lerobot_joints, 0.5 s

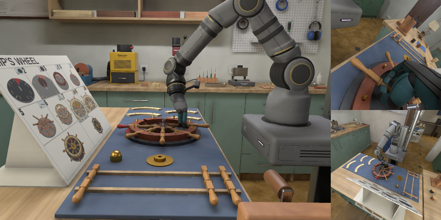R joints -4 29 -20 111 45 66 -130, 397 5 34, -11 -6 -99, 1 100 -6, 1, tips 15 28 90, 16 46 92, 6 38 53. Torso joints 579. Base. Camera 450 808 268, 1 -98 -21, -100 -2 1
{"j1.pos": -4.2, "j2.pos": 29.0, "j3.pos": -20.4, "j4.pos": 111.2, "j5.pos": 45.4, "j6.pos": 66.1, "j7.pos": -130.4, "grip.pos": 1, "thumb_x.pos": 15.0, "thumb_y.pos": 28.2, "thumb_z.pos": 90.1, "index_x.pos": 15.9, "index_y.pos": 45.6, "index_z.pos": 91.6, "middle_x.pos": 5.5, "middle_y.pos": 37.6, "middle_z.pos": 52.9, "t1.pos": 578.6, "forward.pos": 0.0, "left.pos": 0.0, "turn_left.pos": 0.0}

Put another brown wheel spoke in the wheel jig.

{"j1.pos": -3.8, "j2.pos": 30.1, "j3.pos": -20.1, "j4.pos": 111.2, "j5.pos": 45.9, "j6.pos": 65.4, "j7.pos": -131.2, "grip.pos": 0, "thumb_x.pos": 15.0, "thumb_y.pos": 28.1, "thumb_z.pos": 90.1, "index_x.pos": 15.6, "index_y.pos": 44.9, "index_z.pos": 91.0, "middle_x.pos": 5.5, "middle_y.pos": 37.1, "middle_z.pos": 53.6, "t1.pos": 578.6, "forward.pos": 0.0, "left.pos": 0.0, "turn_left.pos": 0.0}
